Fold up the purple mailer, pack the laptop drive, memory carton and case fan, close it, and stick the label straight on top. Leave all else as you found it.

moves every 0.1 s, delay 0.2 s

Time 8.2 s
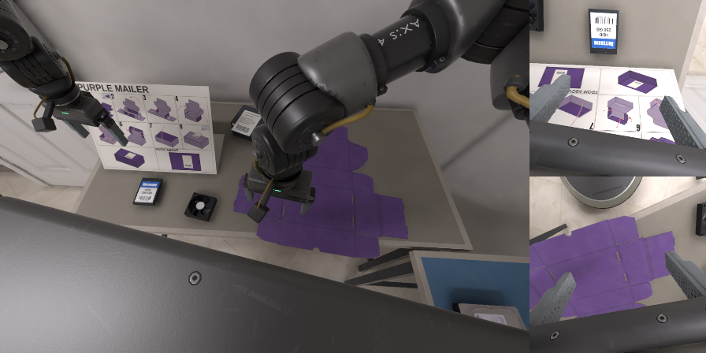C560 R505618301500600500403500524110e558523315 L390618349500600500403500524110e368508306

hold
R500497500 L500497500
R500490500e500490500 L500490500e500491500
R500481500e500481500 L500481500e500481500
R500474499e500475500 L500474499e500475500
R501474499e500474500 L500473499e500474499
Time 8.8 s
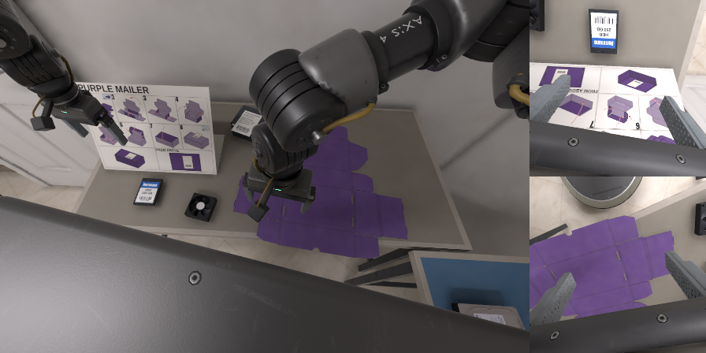C560 R505618301500600500403500524110e558524314 L390618349500600500403500524110e368509306

R501476499e500476500 L501476499e500476500
R500484500e499483501 L501483500e500482502
hold
hold
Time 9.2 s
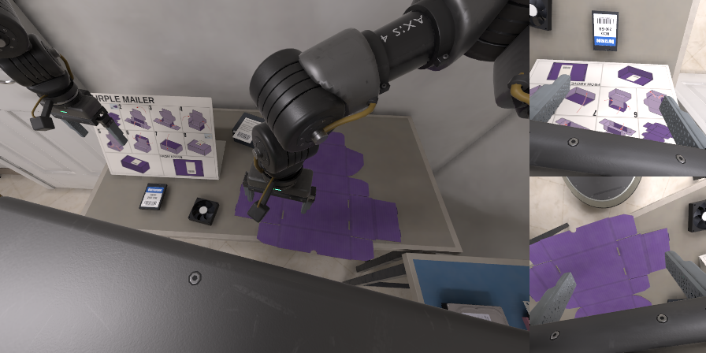C560 R505618301500600500403500524110e558524315 L390618349500600500403500524110e368509306

hold
hold
hold
R512504499500519501496
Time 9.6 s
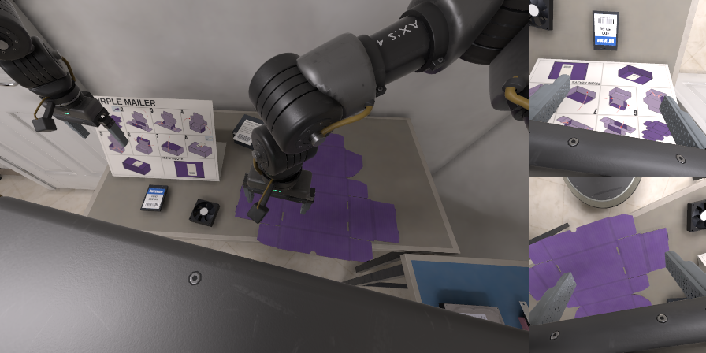C560 R505619301500600500403500524110e558524315 L390619348500600500403500524110e368508306

R523509499500537501491
R530513500500549501500
R530513500500550502488
R529513499499551502500
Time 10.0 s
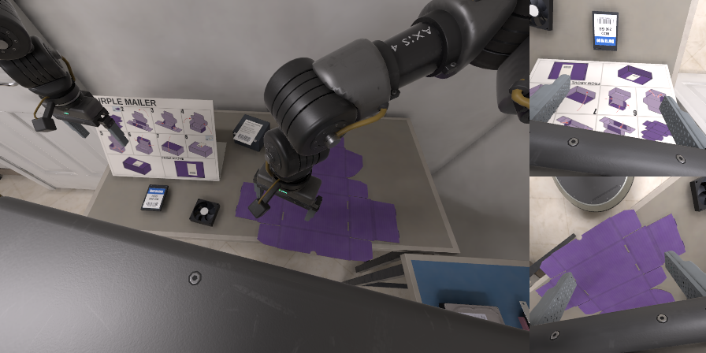C560 R510621301499600500415499552102e563526316 L390618349500600500403500524110e368508306

R528513498499550502496e530512499
R527514498499550501500
R527514498499550501495
R526514498498550502500
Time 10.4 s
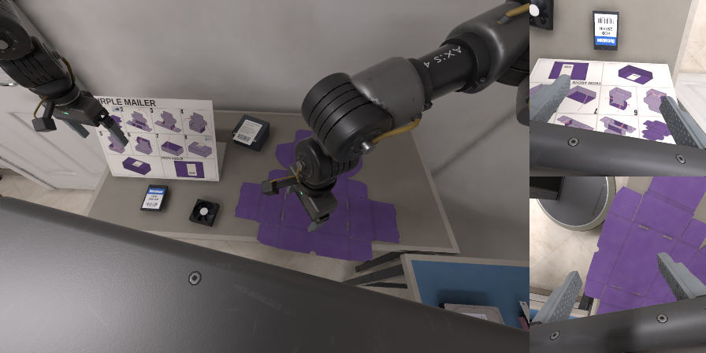C560 R521626300497600501466498594093e574531316 L390618349500600500403500524110e368508306

R527514499498550502496 L500500500
R526514498498550502500
R525514498498550502496e528510493
R524514497498551502500e527511492
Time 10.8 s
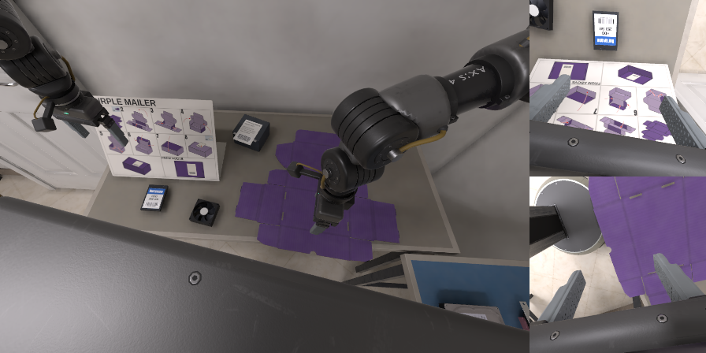C560 R531631300495600501531501595084e586537315 L390618349500600500403500524110e368508306

R523514497497551502495e527512491
R522514497497550502500
R522514498497550502496
R522515497497550502500
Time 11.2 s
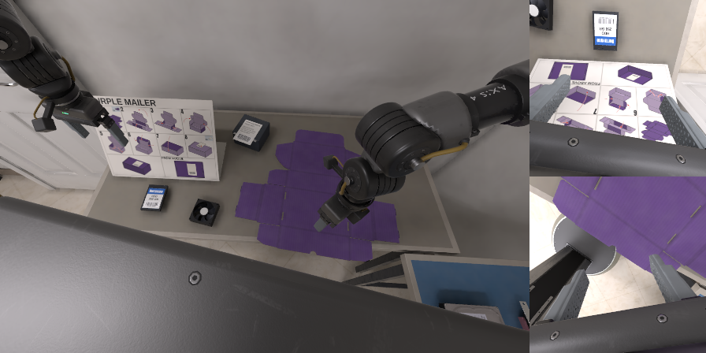C560 R540637299493600501584505554075e597542312 L390619349500600500403500524110e368508306

R521515496496550502500
R520515496496550502500e524513487 Le500501500
R518514497496550502500e523511486
R518514497495550503500e523512486 Le501499501
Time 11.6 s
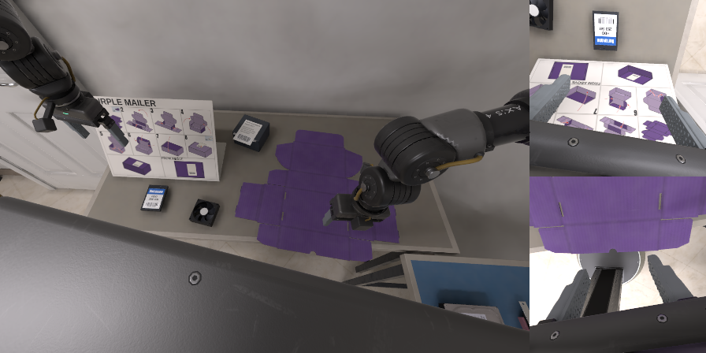C560 R548643298491600502599509491071e607548307 L390619349500600500403500524110e368508306

R516515496495550503500e523514485
R516516495495550503500e520514485
R514513496495550502500
R513514495495550502500
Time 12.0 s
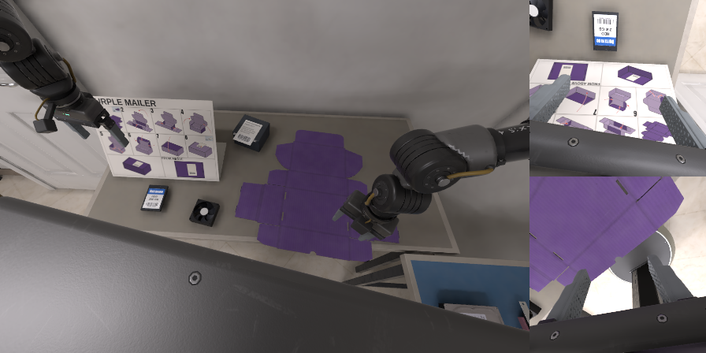C560 R555649296489599502571509430071e616553302 L390619348500600500403500524110e368508307

R511514496494550503500
R509515495494550503500
R508514496494547503500
R505509497496531502500
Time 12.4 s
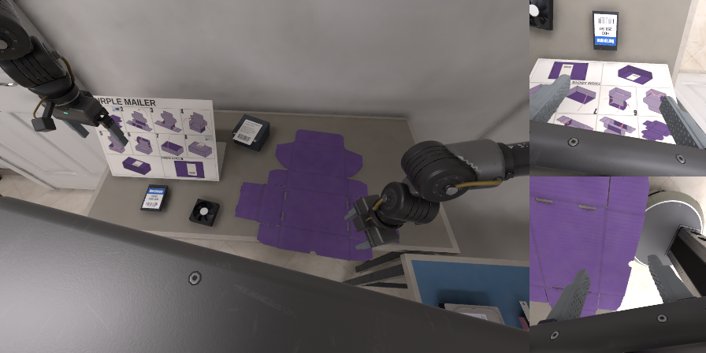C560 R560654295487599503512504401071e623558296 L390618349500600500403500524110e368508306

R502503499498514501500
hold
hold
hold
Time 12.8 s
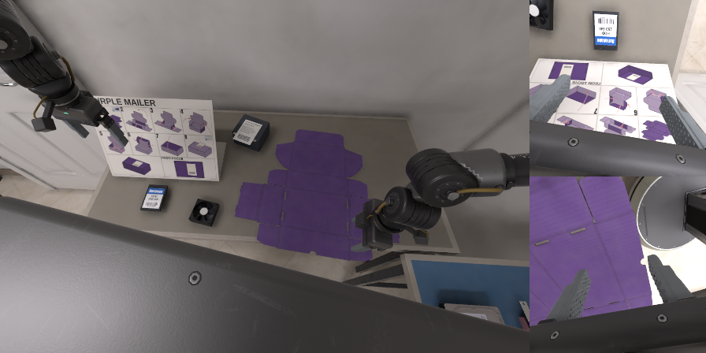C560 R561657294486599503476499403071e626562293 L390618349500600500403500524110e368508306

hold
L499500499
L495501497501499500500
L491502495501498499500
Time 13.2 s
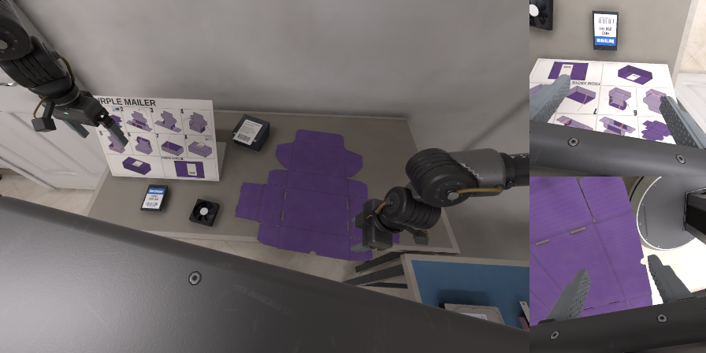C560 R561657294486599503476499403071e626562293 L390618349500600500403500524110e368508306

L487504492501497498500
L485506490501497497500
L484510487502497497500
L485513485502497496500
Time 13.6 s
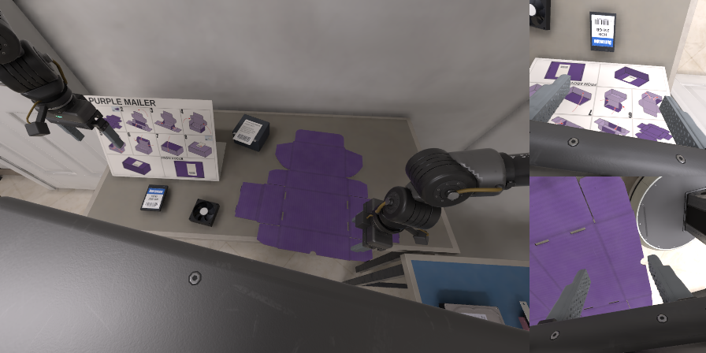C560 R561657294486599503476499403071e626562293 L386619346502600501402501521110e365509303

L487517483501497496500
L491522481501498494500e477528476
L497527479501499493500e476535475
L504532479501500492500e476542475
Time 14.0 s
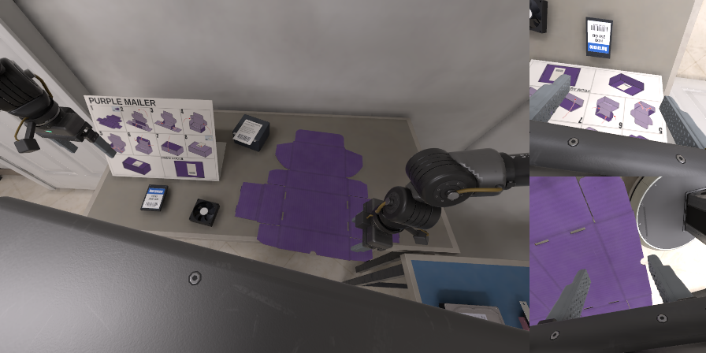C560 R561657294486599503476499403071e626562293 L381625341507600503402506517110e357516295

L513536479500501491500e480547480
L523539481500503490500e484553484
L534541483500505489500e489555490
L545541486500508489500e495559498
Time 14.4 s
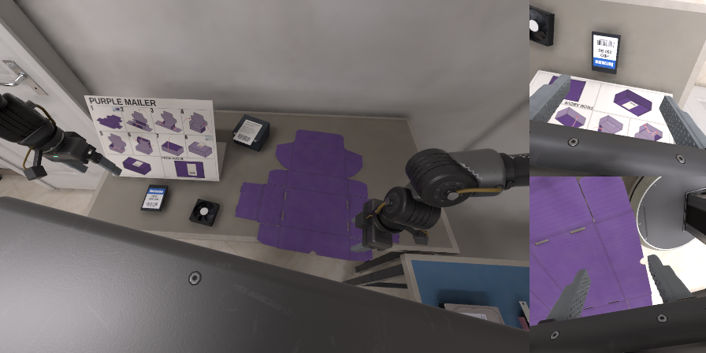C560 R561657294486599503476499403071e627562293 L383638333519598504403518518110e348531286

R500500500 L556539489501511489500e501561506
L566536492501515488500e507561513
L572531494502518489500e514558521
L577525496503520489500e521553529
